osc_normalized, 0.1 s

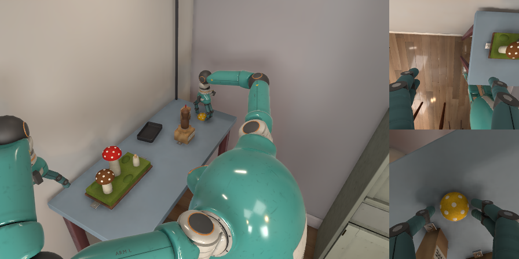R 424 -588 25, 0 0 -100, -95 33 0, 68, tips 0 -45 145, 12 39 146, -12 41 147. L 432 349 280, 1 0 -100, 0 -100 0, 126, tips 0 75 145, 12 -74 147, -12 -74 147. Base. Camera -100 548 865, 36 -71 -61, -88 -48 5

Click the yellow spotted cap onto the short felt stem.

[0.000, 0.000, -0.013, 0.000, 0.000, 0.000, 0.07, 0.000, 0.000, 0.000, 0.000, -0.007, 0.000, 0.000, -0.008, 0.000, 0.000, 0.000, 0.000, 0.000, 0.000, 0.000, -1.00, 0.000, 0.000, 0.000, 0.000, 0.000, 0.000, 0.000, 0.000, 0.000, 0.000, 0.000, 0.000]
